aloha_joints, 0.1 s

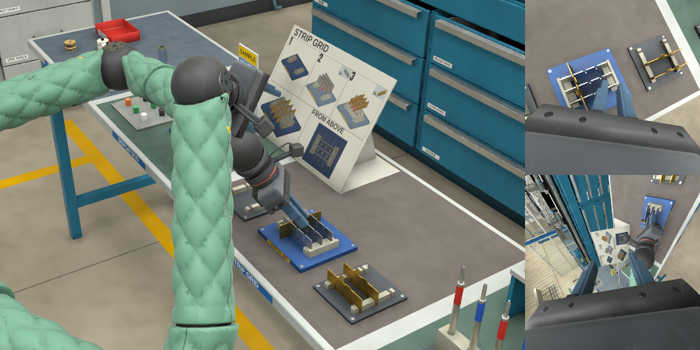R joints 72 61 -18 118 87 -91 -62, 661 -385 430, 72 41 -55, -55 -14 -82, 56. L joints 97 8 -91 93 -115 69 60, 802 -283 95, 52 -30 -80, -52 -86 -1, 16. Torso joints 499. Camera 108 -1406 1026, 40 75 -53, 88 -47 0
[1.699, 0.137, -1.586, 1.627, -2.005, 1.210, 1.049, 0.15, 1.248, 1.068, -0.309, 2.068, 1.512, -1.585, -1.084, 0.51, 0.499]

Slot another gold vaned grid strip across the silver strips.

[1.680, 0.134, -1.569, 1.588, -1.947, 1.133, 0.858, 0.15, 1.248, 1.068, -0.309, 2.068, 1.512, -1.584, -1.084, 0.51, 0.499]
